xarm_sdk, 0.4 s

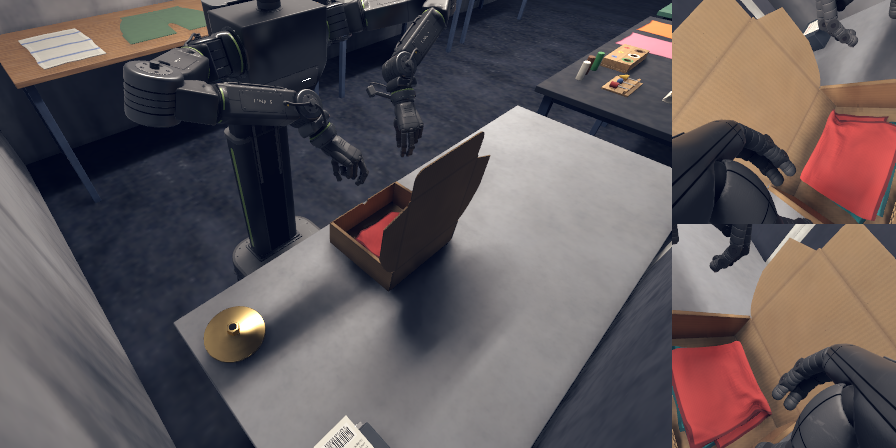R 459 -89 223, 9 0 -100, 86 50 8, 35, tips 12 15 104, 20 63 105, 6 63 105, -8 34 55, -18 33 50. L 459 110 222, 9 0 -100, -86 50 -8, 36, tips 12 -15 105, 20 -63 105, 5 -64 105, -9 -34 55, -18 -32 50. Base. Camera 963 -601 796, -51 48 -71, 67 74 1
right.set_servo_cartesian([459.1, -88.6, 223.2, 175.5, 2.4, 120.0])
right.set_gripper_position(372)
right.move_thumb(12.2, 15.4, 104.4)
right.move_index(20.2, 63.3, 105.3)
right.move_middle(5.5, 63.2, 104.9)
right.move_ring(-8.4, 33.5, 55.4)
right.move_little(-18.2, 32.7, 49.7)
left.set_servo_cartesian([459.4, 110.4, 222.4, -175.6, 2.3, -120.0])
left.set_gripper_position(378)
left.move_thumb(12.2, -15.2, 104.8)
left.move_index(20.1, -63.2, 105.5)
left.move_middle(5.0, -64.1, 105.5)
left.move_ring(-8.6, -33.8, 55.2)
left.move_little(-17.7, -32.5, 49.6)
base.move(0.0, 0.0, 0.0)

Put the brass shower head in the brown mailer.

right.set_servo_cartesian([462.4, -127.7, 214.5, 175.7, 2.4, 116.5])
right.set_gripper_position(387)
right.move_thumb(12.3, 15.2, 104.4)
right.move_index(20.2, 64.4, 105.3)
right.move_middle(5.5, 64.2, 104.9)
right.move_ring(-8.4, 33.5, 55.5)
right.move_little(-17.6, 32.5, 49.2)
left.set_servo_cartesian([458.5, 110.9, 222.4, -175.7, 2.3, -120.0])
left.set_gripper_position(381)
left.move_thumb(12.4, -15.5, 104.8)
left.move_index(20.1, -63.3, 105.4)
left.move_middle(5.0, -64.1, 105.4)
left.move_ring(-8.7, -33.9, 55.2)
left.move_little(-18.1, -33.2, 49.4)
base.move(0.1, 0.0, 0.0)
